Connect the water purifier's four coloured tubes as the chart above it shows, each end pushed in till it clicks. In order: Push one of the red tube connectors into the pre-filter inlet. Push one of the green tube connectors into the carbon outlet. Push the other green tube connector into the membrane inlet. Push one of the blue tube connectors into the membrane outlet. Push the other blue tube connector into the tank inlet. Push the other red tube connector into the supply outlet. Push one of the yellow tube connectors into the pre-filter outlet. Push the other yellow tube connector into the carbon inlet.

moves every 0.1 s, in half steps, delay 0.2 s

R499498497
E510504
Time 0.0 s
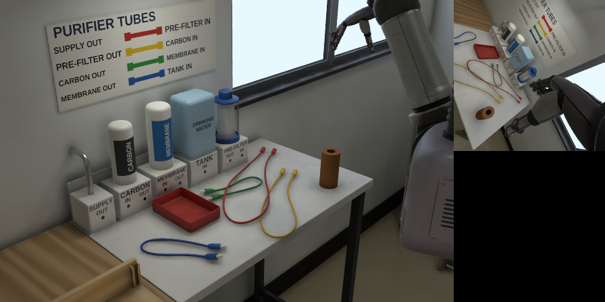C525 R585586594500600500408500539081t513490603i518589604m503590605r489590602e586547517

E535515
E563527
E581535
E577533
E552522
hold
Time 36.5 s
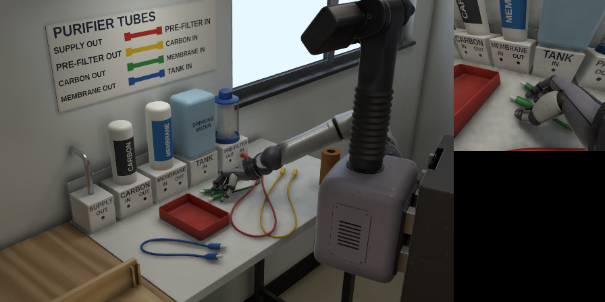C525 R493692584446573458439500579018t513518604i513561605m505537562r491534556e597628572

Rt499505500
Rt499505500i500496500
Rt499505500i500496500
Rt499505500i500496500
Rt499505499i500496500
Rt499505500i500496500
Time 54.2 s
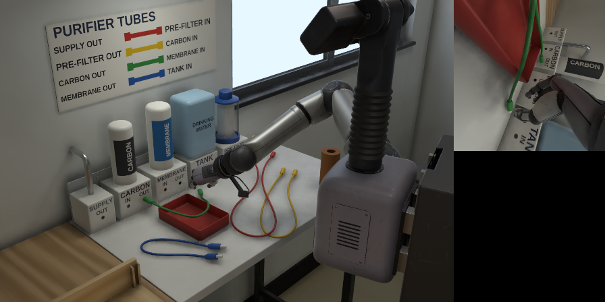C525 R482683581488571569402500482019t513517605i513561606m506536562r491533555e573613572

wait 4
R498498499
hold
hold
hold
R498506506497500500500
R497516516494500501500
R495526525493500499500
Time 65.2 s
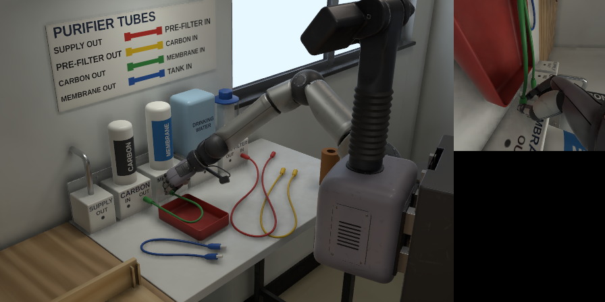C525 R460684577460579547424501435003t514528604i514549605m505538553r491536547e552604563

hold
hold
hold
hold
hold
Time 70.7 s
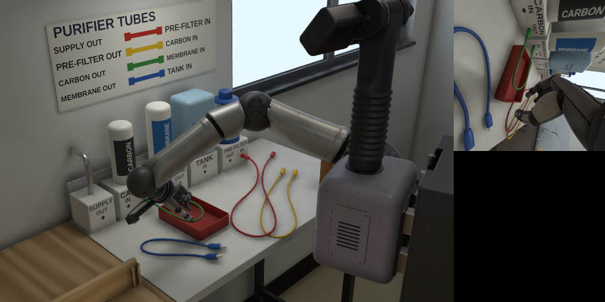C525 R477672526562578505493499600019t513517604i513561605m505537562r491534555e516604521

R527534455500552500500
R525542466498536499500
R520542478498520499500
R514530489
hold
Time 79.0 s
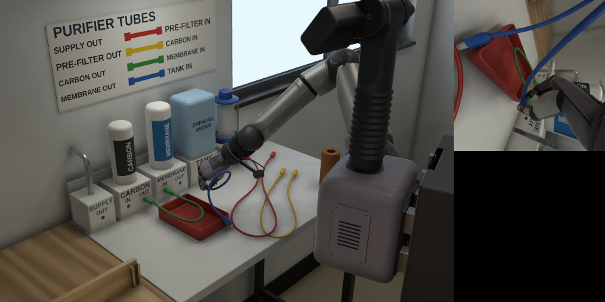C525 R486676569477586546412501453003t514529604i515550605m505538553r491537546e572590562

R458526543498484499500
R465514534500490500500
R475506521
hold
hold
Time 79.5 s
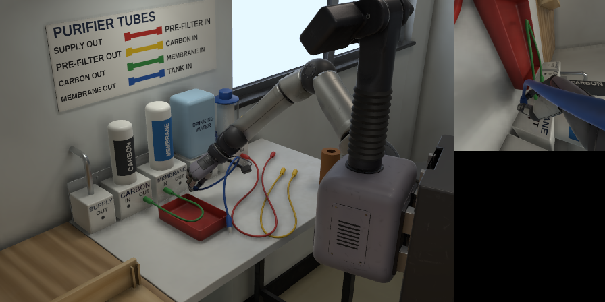C525 R476685583467587538425500434003t514529604i515549605m505538553r491537546e557596562

hold
hold
hold
hold
hold
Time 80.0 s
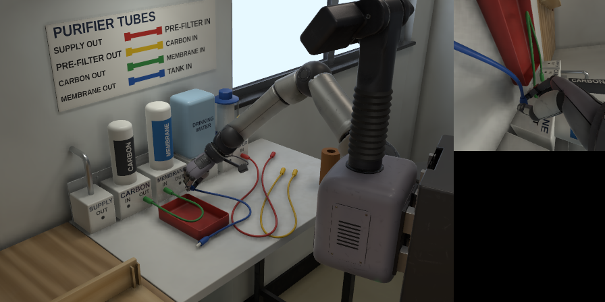C525 R474685584467587538426500433003t514529604i515549605m505538553r491537546e555598562

hold
R496498499
R490496500
R487496500
R486494501
R487496503
R488496506
R489498507
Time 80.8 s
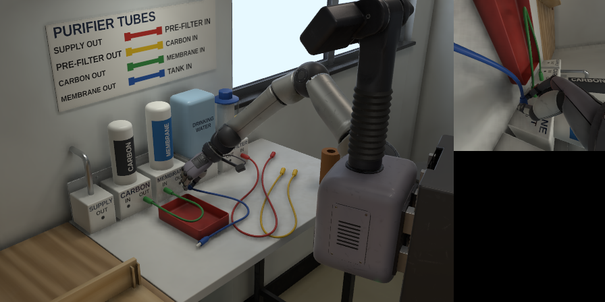C525 R472685585467587538425500433003t514529604i515549605m505538553r491537546e554598561

R491498508
R493498505
hold
hold
hold
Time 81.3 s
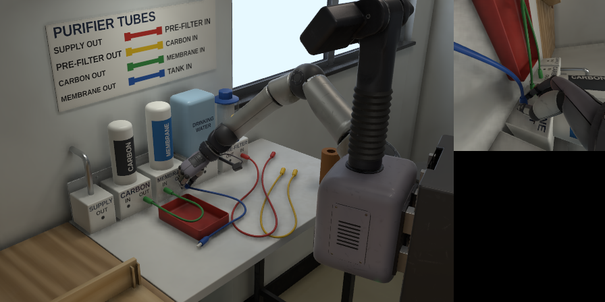C525 R470685587467587537426500433003t515529604i515549605m505538553r491537546e551599561

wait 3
R500502500503500505500
R502504501508500509500
R504504501511500512500
R503504503512500510500
R502502501509500508500
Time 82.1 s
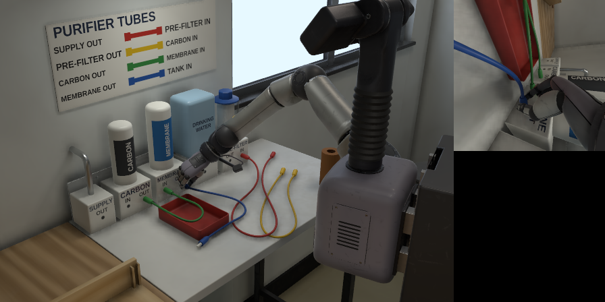C525 R470685587465585539426500433003t515529604i515549605m505538553r491537546e552599562

R500500500
hold
hold
hold
hold
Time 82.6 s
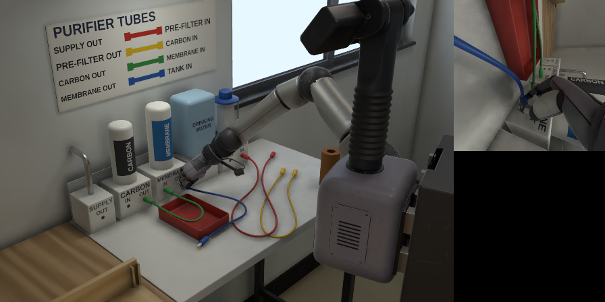C525 R470685587461581543426500433003t514529604i515550605m505538553r491537546e557602565

hold
R498496506t505528487i505471484
R493496512t505529485i505470482
R489496517
R485498521
R487498523
R485498524
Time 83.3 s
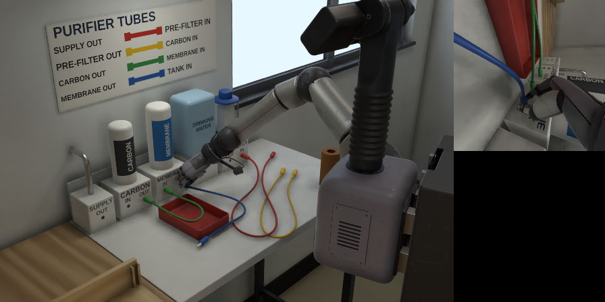C525 R469685588461581543426500433002t515529604i514549605m506538553r491537546e556602564

R484498526
R485500524t501529485i506471483
hold
Rt498530484
R497500510
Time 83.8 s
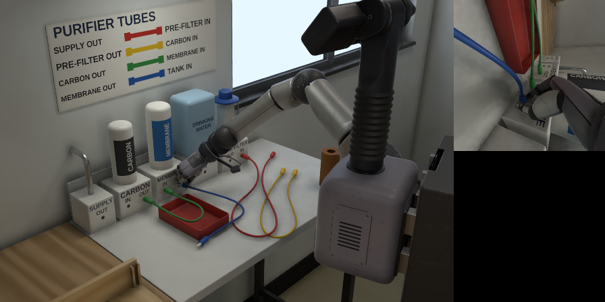C525 R467685590461582542426500432002t519529604i514549605m506538553r491537546e553603563

R502500504
R504500498
R507500495
R505500494
hold
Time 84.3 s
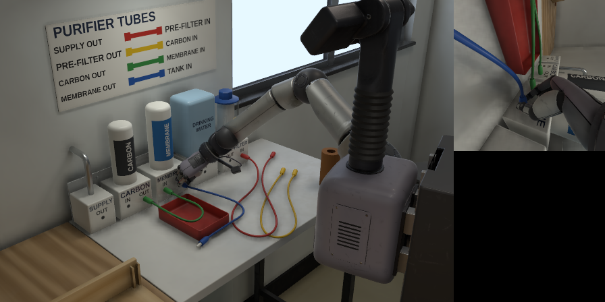C525 R468685589461581543426500433002t517529604i513549605m506538553r491537546e554602564

hold
Rt503530484
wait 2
R501498498t501516494i503484494
Rt499500500i500499500
Rt500498500i500501500
R501496498t500497500i500502500
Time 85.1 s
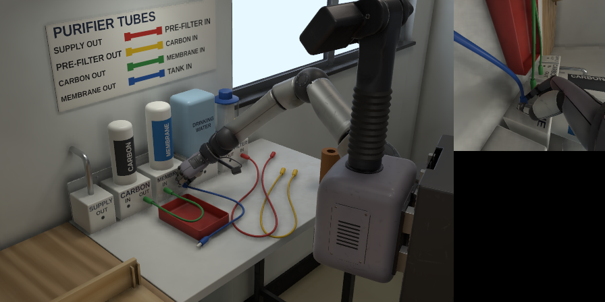C525 R468685589461581544426500433003t516529604i513550605m506538553r491537546e555602564

R506484492t500497499i500503499
R514468483t499492500i500508500m500500502r500499502
R527444470t498492501i499510500m500499505r500498505e539454493
R537424461i500507500m500500505r500498506
R546404453t498496500m500500505r500498506
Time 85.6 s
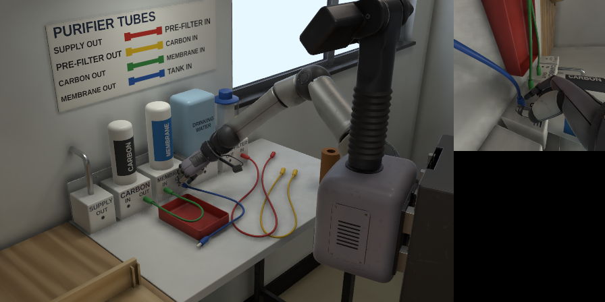C525 R469683589461581544426500433009t516524604i513555605m506538553r491536547e555600564

R553394448m500500504r500499504
R553394448t499499500m500499504r500500503
R550402451t499500500
R541418459r500500501
R532434467
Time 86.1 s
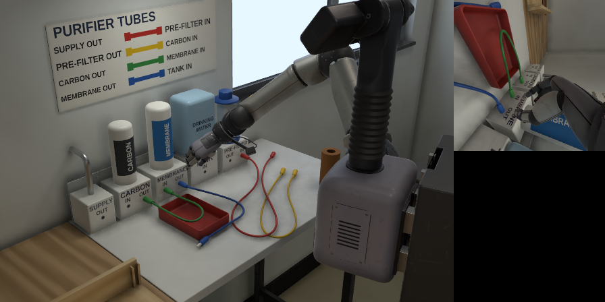C525 R478665580460581544426500433019t513517604i513561605m506537561r491534554e567584557

R519458480
R509478489
hold
hold
hold
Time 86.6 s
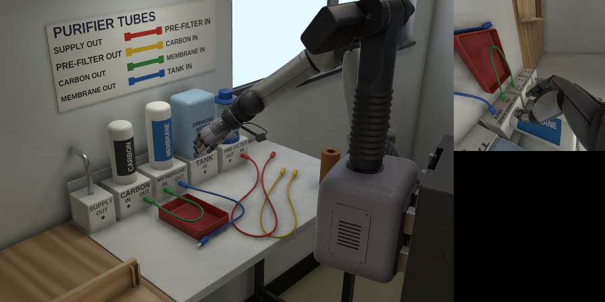C525 R484653573461581544426500433019t513517604i513561605m506537562r491534555e573574548

hold
hold
R498498496
hold
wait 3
R498500496
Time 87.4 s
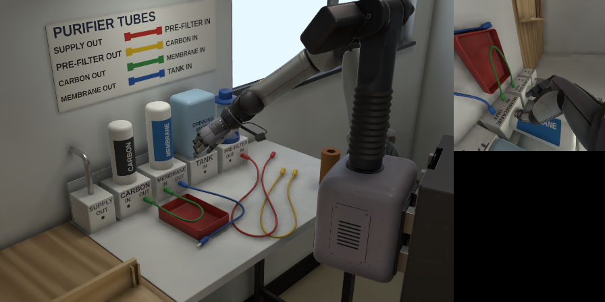C525 R484653573461581544426500433019t513517604i513561605m506537562r491534555e573574548

R495506491497500500500
R488518477493502499500e497516516
R480532458486504499500
R472546439480506499500
R466556421473510499500
R466562403468514498500
R469566390463516495500
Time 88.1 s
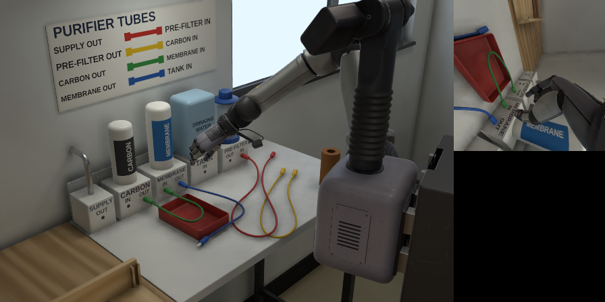C525 R481657568462584539424496435019t513517604i513561605m506537562r491534555e571577550

R475562379458520494500
R483556375454526491500e481586559
R491546377452532489500e485592557
R501534385450536488500e491596552
R509522399450540485500e504600549
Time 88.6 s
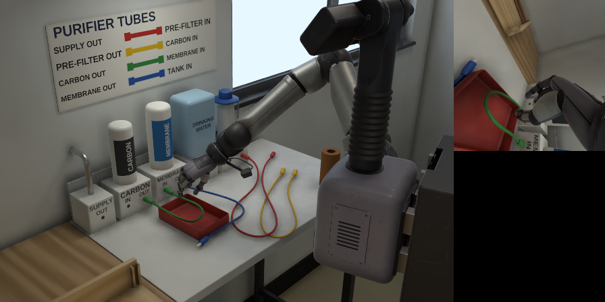C525 R475669548467592522418484445019t513517604i513561605m506537562r491534555e566590561

R520510418451544484500e513606544
R529502439454546481500e525602539
R538496459458548479500e532600531
R545492480462550477500e544590525
R551490498468550476500e547582518
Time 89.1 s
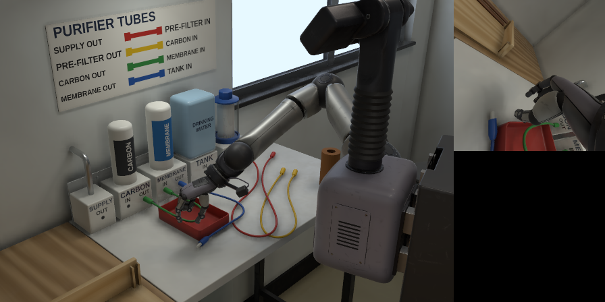C525 R476676526480598496405479477019t513517604i513561605m506537562r491534555e566610570

R555492511473550476500e550572512
R559494522479548475500e552558509
R561496529486544476500
R559496532489540478500
R554496531494536479500
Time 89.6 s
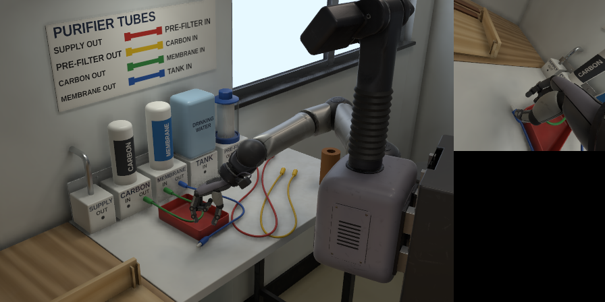C525 R488674523491596475402496519019t513517604i513561605m506537562r491534555e576626574

R548498526495530481500
R541498523497524485500
R530500517499518489500
R518500509
hold
